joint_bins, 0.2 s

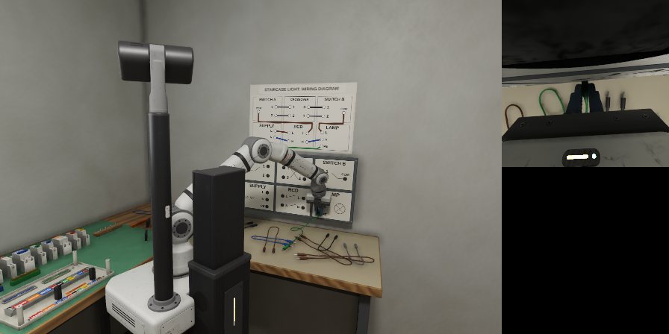R joints 109 48 69 20 44 -47, -131 -723 100, 12 -40 -91, -96 -28 0, 11. Torso joints 480. Base. Camera -730 605 556, 61 -78 -16, -79 -62 2

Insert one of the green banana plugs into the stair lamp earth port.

129 126 132 129 127 126 52 128 128 128 128
